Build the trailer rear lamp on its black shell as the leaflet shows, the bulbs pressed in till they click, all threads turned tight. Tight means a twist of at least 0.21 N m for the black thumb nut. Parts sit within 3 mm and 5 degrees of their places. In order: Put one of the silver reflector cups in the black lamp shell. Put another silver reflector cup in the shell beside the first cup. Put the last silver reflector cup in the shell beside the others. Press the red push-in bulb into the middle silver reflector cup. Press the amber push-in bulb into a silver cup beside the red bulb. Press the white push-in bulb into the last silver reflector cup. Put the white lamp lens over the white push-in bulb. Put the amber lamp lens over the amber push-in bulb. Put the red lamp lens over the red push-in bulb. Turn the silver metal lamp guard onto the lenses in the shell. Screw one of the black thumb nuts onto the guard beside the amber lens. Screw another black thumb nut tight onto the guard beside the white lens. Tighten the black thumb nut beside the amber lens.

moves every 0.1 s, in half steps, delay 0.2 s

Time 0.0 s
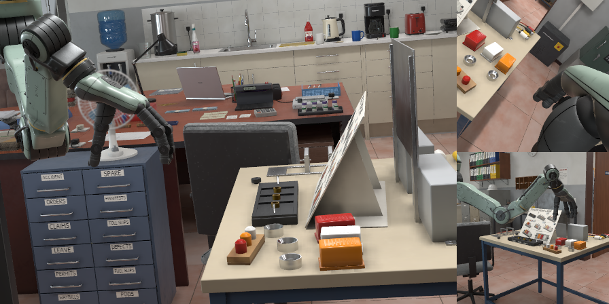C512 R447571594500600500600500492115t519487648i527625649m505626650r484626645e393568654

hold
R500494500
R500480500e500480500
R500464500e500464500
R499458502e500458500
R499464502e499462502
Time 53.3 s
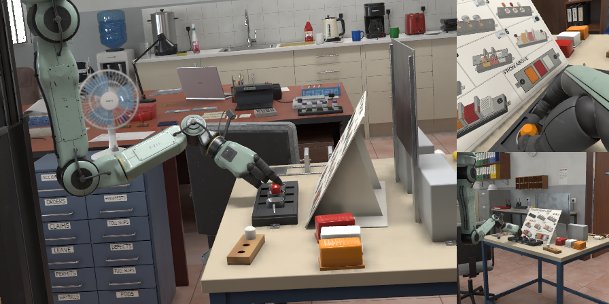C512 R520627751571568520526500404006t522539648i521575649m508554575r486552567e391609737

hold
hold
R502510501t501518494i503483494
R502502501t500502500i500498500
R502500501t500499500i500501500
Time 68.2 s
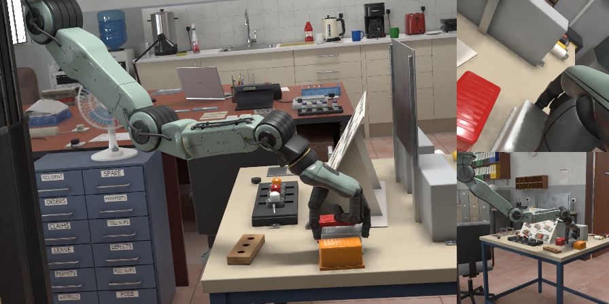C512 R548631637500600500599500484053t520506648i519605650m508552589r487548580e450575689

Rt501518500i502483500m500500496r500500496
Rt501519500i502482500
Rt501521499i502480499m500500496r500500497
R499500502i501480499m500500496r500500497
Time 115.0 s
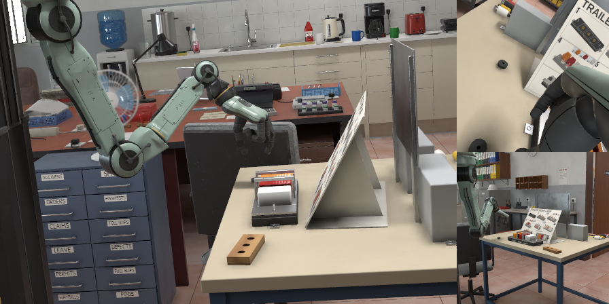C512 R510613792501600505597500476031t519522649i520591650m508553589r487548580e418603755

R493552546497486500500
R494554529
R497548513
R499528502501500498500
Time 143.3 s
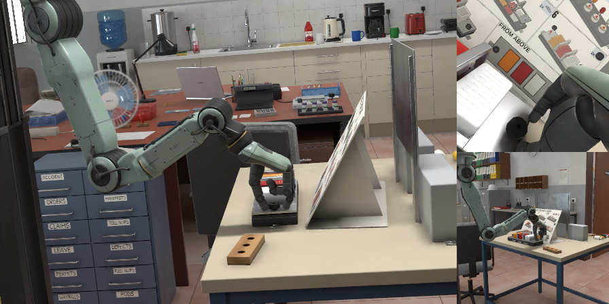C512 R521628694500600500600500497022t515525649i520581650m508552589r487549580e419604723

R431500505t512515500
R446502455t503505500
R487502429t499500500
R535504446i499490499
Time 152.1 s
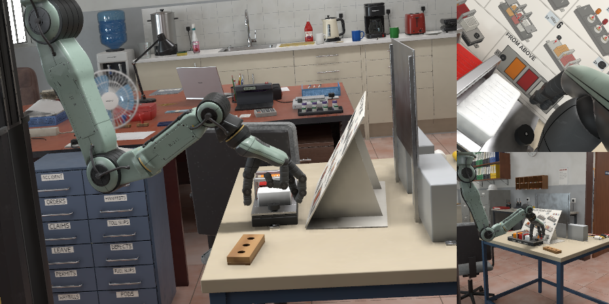C512 R516625697500600500600500497094t520500648i530614651m508614650r487549580e415606725

Rt500512500i500492500m500489500
R500502500t500512500i500490500m500489500
R500502500t500511500i500490500m500489500
R499504502t500510500i500490500m500489500
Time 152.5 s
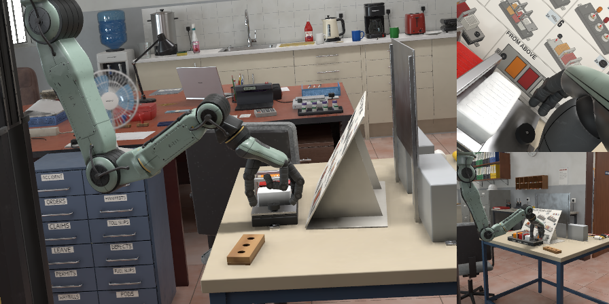C512 R516626697500600500600500497072t519512649i530607650m508602650r487549580e414606725

R500504500t500508500i500489500m500489500
R500502500500496500500t500508500i500489500m500493500
R500502500500492500500t500506500i500489500m500495500
R500502500500486500500t500502500i500495500m500496500
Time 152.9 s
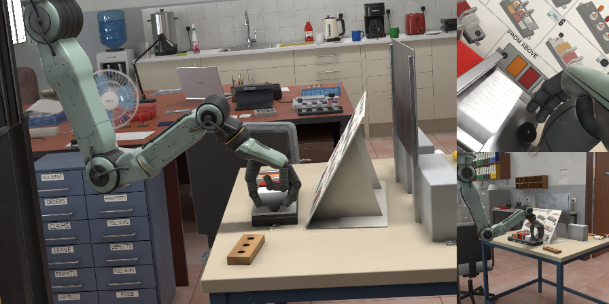C512 R516627697500600500600500497047t519524649i530593650m508588650r487549580e414606725

R500504500500482500500t500502500i500495500
R500504500500480500500t500502499i500498499m500498499
R500502500500478500500t500499500i500499500m500499500
R501502498500478500500t501500500i500499500
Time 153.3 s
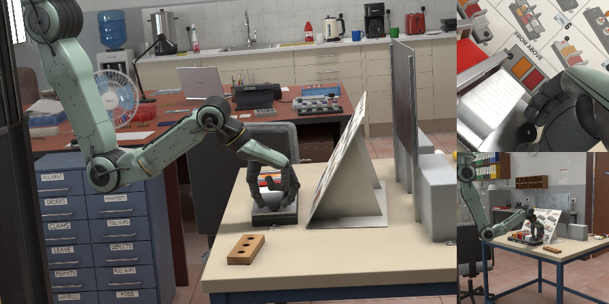C512 R516628697500600500599500511035t519529649i530584650m508583650r487549580e415605723

R501502498500480500500t500505500i500497500m500497500r500500498
R500502500500480500500t500499500i500499500m501500500r500499500
R500504500502478501500t499500500m500501500
R500504500502478501500t500498500m500502500r500500501
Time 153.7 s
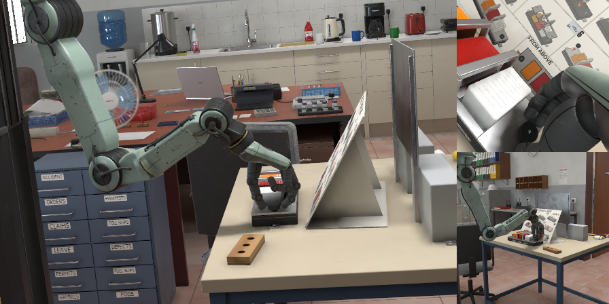C512 R516628697500600499596500527031t520531648i530582650m508581650r487549579e418604721

R500502500500480500500
R500500500500486500500
hold
R500500500
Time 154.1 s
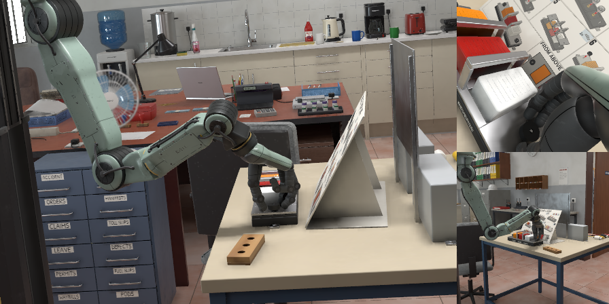C512 R516629697500600500591500540034t519529648i530583650m508583650r487548580e420603719

hold
Ri500499500m500499500
Rt500504500i500496500m500496500
Rt500507500i500492500m500492500
Rt500510500i500490500m500490500
Rt500510500m500493500
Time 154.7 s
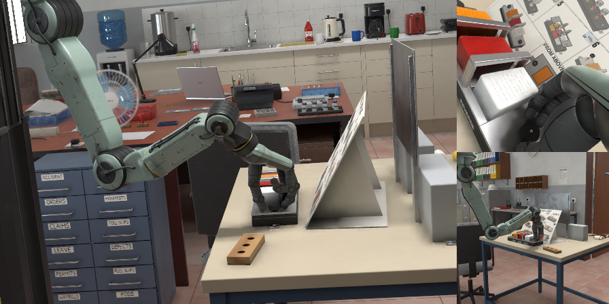C512 R516629697500600500591500541030t520531648i530581650m508580650r487548580e421603719

Rt500501500i500498500m500498499
Rt501514495i499494497m500492496r500500498
Rt503526490i498488495m499486493r500500496
R498500499500502500500t503532487i498484494m499483492
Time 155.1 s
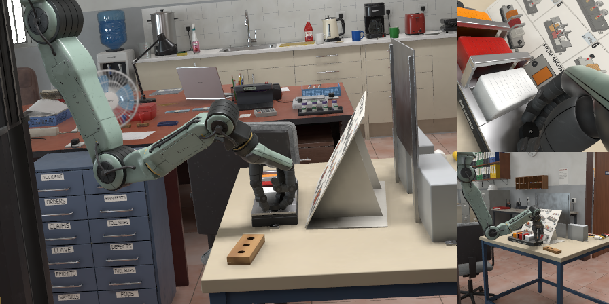C512 R516628697500600500591500541022t520535649i531575651m508577651r487548580e421603719

R498500499500526500500t503529489i498486495m499484493r500500496
R500500500500558500500t502522493i498488497m500486495r500500497
R500498500498560499500t502521493i498489497r500500497
R500498500498534499500t505522493r500501497
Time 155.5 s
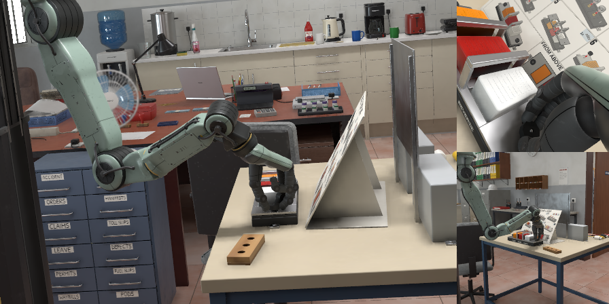C512 R516629697499600500596500528018t519538648i531574649m508577650r487549575e417605722

Rt508525491i497489496m499484493r500501497
Rt510529489i497488495m498482492r500501497
Rt510531488i497486495m498481491r500501497
R500498497500510500500r500501497
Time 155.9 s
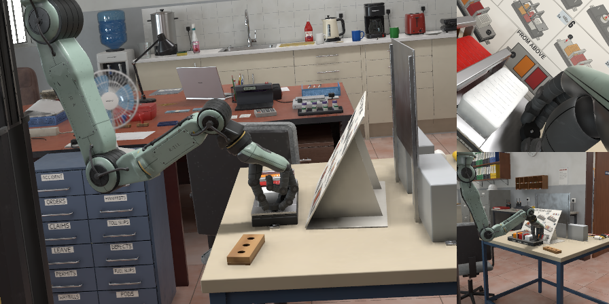C512 R516629698500600500600500506018t516537648i531572650m509577650r487549571e414606724

R500498497500534500500t510531488m500482492r500501498
R500498497500542500500r500501499
R501498498500524500500
hold
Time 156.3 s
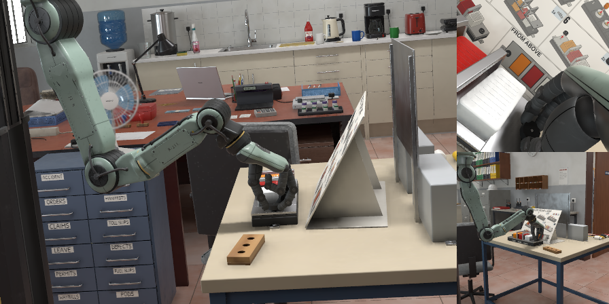C512 R516629698500600500600500490017t516538648i532573650m507576650r487551568e412606726

hold
R500498497499528502500t511531487i496485494
R500498497499550502500
R498498499498534499500
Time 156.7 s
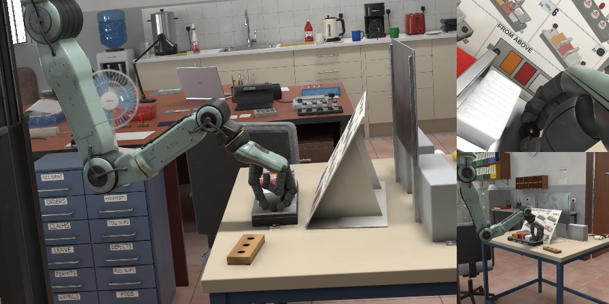C512 R516629697500600501597500476017t517538648i533573650m508576650r487551568e412606727

R498498499498512499500
R500498497
Rt511531488i495484494
R500498497499506502500
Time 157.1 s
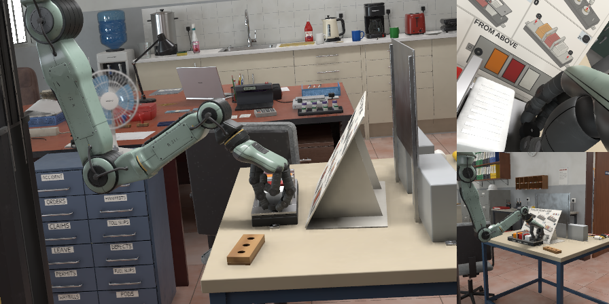C512 R516629698501600500592500461017t517538648i533573650m508576650r487551568e411607729

R500498497499528502500
R500498497500546500500
R500498497500534500500t512531488
R497498497500514500500
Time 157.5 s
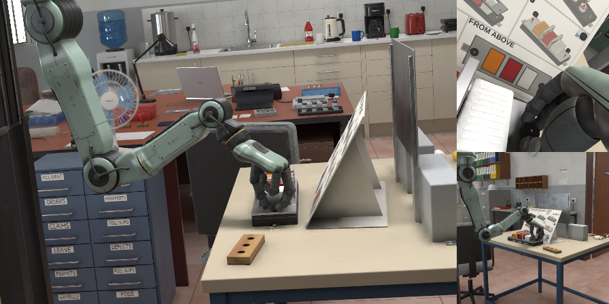C512 R516629698500600500584500445017t517538648i531573650m508576650r487551568e412607730

hold
hold
R500498497499530502500
R500498497499554502500
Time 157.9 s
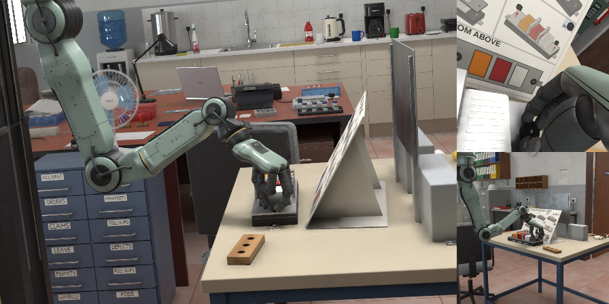C512 R516629698501600500581499441017t518538648i531573650m508576650r487551568e412607730

R497498497500538500500t513532488
hold
hold
R498498499500500500500
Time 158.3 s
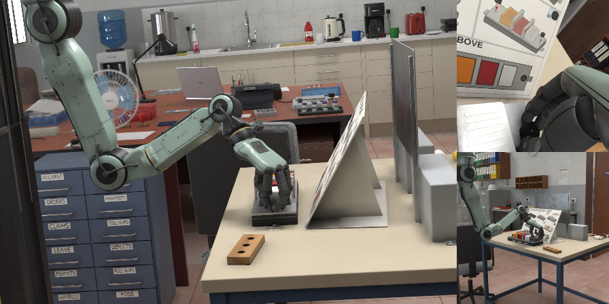C512 R516629698501600500564499423017t518538648i531573650m508575650r487551568e415606731

hold
hold
hold
R500500500500500500500
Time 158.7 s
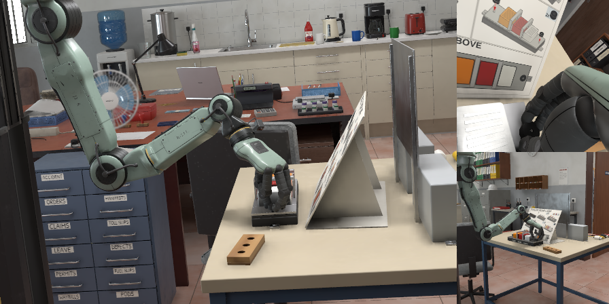C512 R516629698501600500564499423018t519538648i531573650m508575650r487551568e415606731

hold
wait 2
Rt513530488m499484493
R498498499499500502500t506515495i498492497m500492497
R497498497500498503500t499500500i500501500m501500500
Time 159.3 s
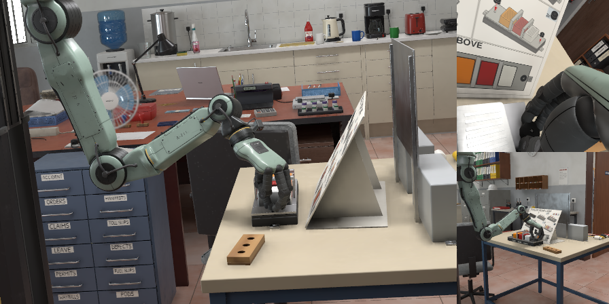C512 R516629698501600500565499424018t519538648i531573650m507575650r487551568e415606731

R497500497500496503500t500499500m501500500
R497500497500494500500m500501500
R498500499500492500500t501500500i499500500
R498500499500488500500t500499500i499501500m500501500
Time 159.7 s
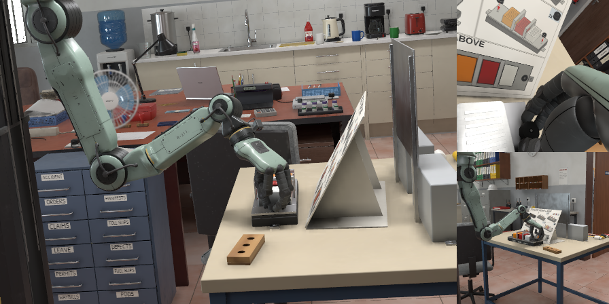C512 R516629697500600500569500427022t519535648i532575650m508577650r487551568e415606731

R498500499500466500500t500495500i499505500m500505500r500499501
R498500499500440500500t500494500i499507500m500507500r500498506
R498500499500432500500i500507499m500506499
R498500499500432500500t500499500i500503500m500501500r500499507
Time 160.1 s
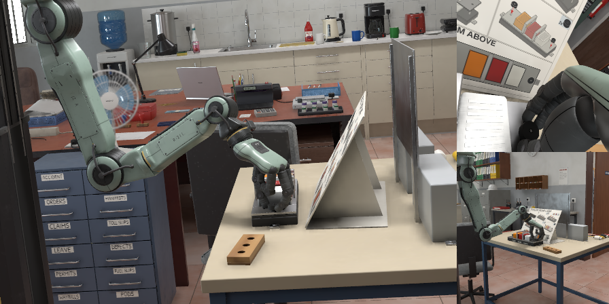C512 R516629697500600500585500447030t519531648i531580650m508581650r487550569e412607730

R500500500500430500500i500499500m500498500r500499506
R502500501501430498500i500499500r500499505
R500500500503428500500i500499500
R498500499502424501500r500500502
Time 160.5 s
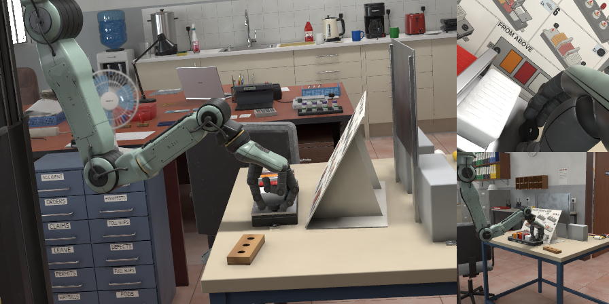C512 R516629697500600499600500505033t519530648i531582650m508582650r487548578e414606725

R500498500500436500500
R500498500501466498500
hold
hold
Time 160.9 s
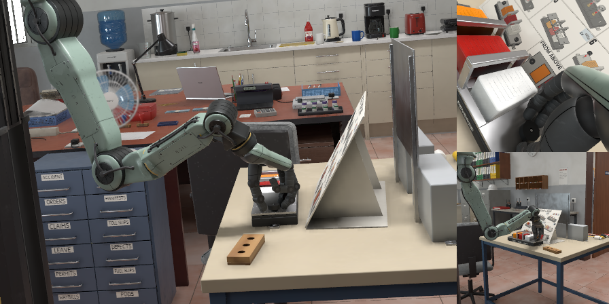C512 R516629697500600499591500541033t519530648i531582650m508582650r487548580e420603719

hold
Rt500502500i500497500m500497500
Rt500506500i500494500m500494500
Rt500509500i500491500m500491500
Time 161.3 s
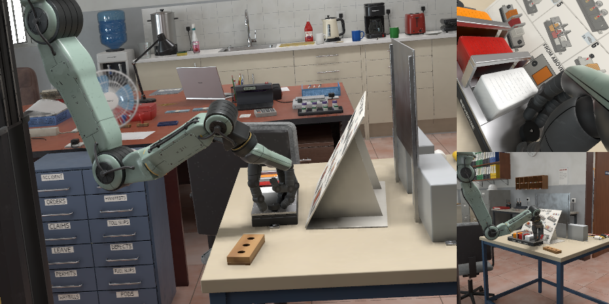C512 R516629697500600500591500541030t519531648i531580650m508580650r487548580e420603719

Rt500511500i500492500m500495500
R500500500t501502499i500498499m500498499
Rt502514495i499493497m500493496r500500498
Rt503526490i498487495m500486493r500500496
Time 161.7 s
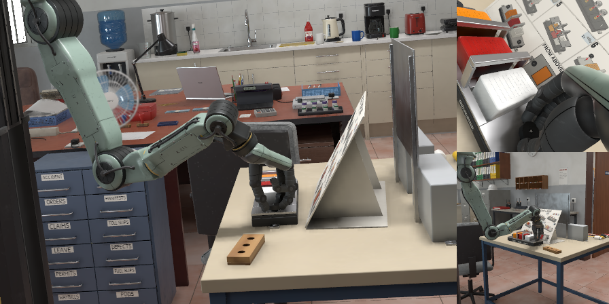C512 R516628697500600500591500541022t519535649i531576651m508577651r487548580e420603719

Rt504532488i497484495m499484493
R500498500500512500500r500500496
R500500500500542500500t503532488i497484494m499484493r500500497
R500500500500564500500t504532488r500500497
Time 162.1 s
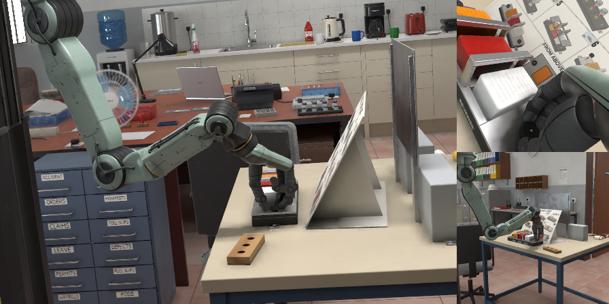C512 R516629697500600500593500537020t519536648i531575650m508576649r487548576e419603719

R500498500500548500500i498486495r500501497
Rt509531488m499481492r500501497
R499498494498504499500
R499498494t512531488i497489496r500501497
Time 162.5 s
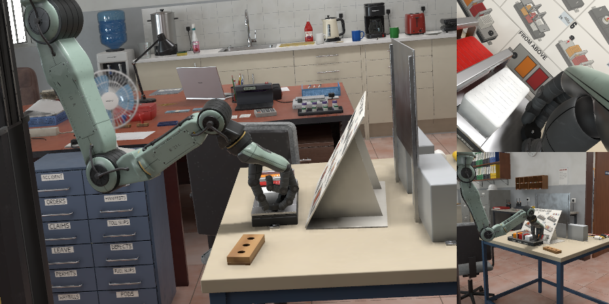C512 R516629698500600500600500507018t514537648i531572649m509577650r487549571e415606724

R501498496500504500500
R501498496500520500500
R499498494499540502500t511531488r500501498
R499498494499534502500
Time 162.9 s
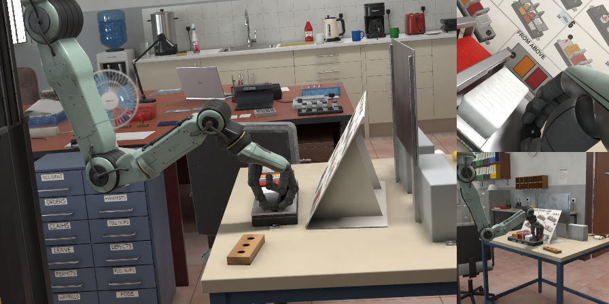C512 R516629698500600500600500496018t515538648i531572649m510578650r487550569e414606725

R499498494500516500500t512531488m497479491r500501499
hold
hold
R498498493500526500500
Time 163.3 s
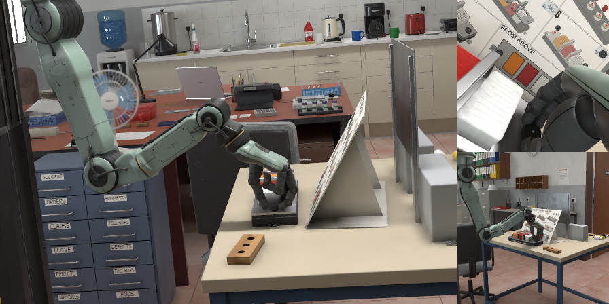C512 R516629698500600500599500486018t516538648i531571649m508578650r487551567e412606727

R499498494500546500500
R499498494497532500500
R499498494497512500500t514530488i497488496
hold
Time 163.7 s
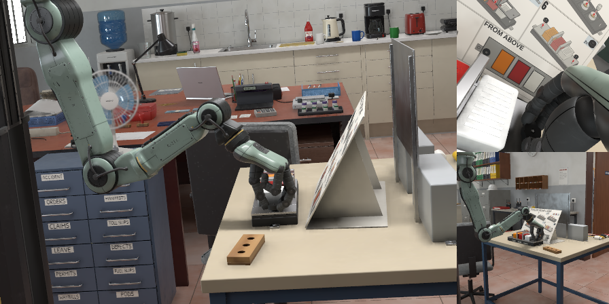C512 R516629698500600500594500466017t515538647i531572649m507577650r487551567e411607728

hold
R498500499500500500500t515531488
hold
R500500497
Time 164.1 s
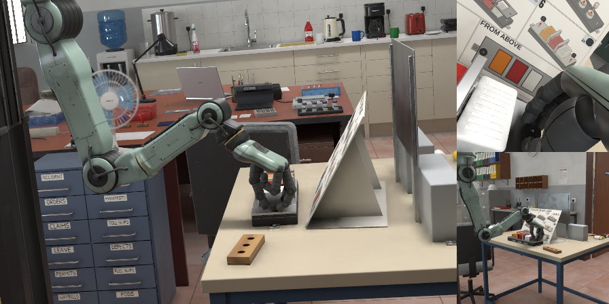C512 R516629698501600500594499467017t515538647i531572649m507577650r487551567e411607729

hold
R500500500500500500500t516531488
hold
hold
hold
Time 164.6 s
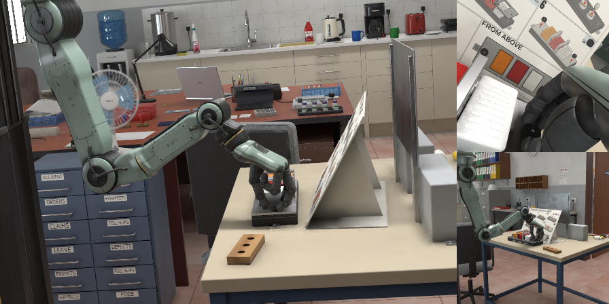C512 R516629698501600500595499468017t516538647i531572649m507577650r487551567e411607729

R500500497499500502500t511522493i498491497m500486494
R499498494500496503500t503507498i499498499m500496498
R498498493502492501500t499500500i500501500m500501500
R499500494500490500500t499500500
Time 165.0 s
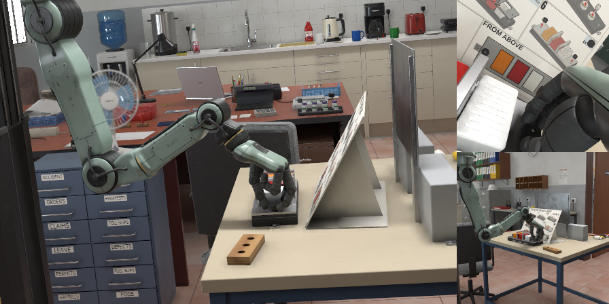C512 R516629698500600500595500470017t517538648i532572649m507577650r487551567e412607728

R499498494500490500500t500499500i500501500
R498500496500488500500m500501500
R500500497500488500500t500497500i499503500m500503500
R500496497500488500500t501494500i499508500m500506500r500499504
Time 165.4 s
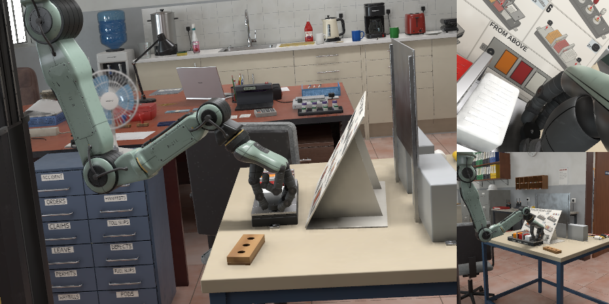C512 R516629698500600500598500478022t517535648i532574650m507579650r487551567e412606727

R498478499t502493500i499509500m501505500r500499506
R499456504500496500500t502496501i499508500m501502500r500499507
R502438520500494500500i500502500r500499507
R503428537500488500500r500499506
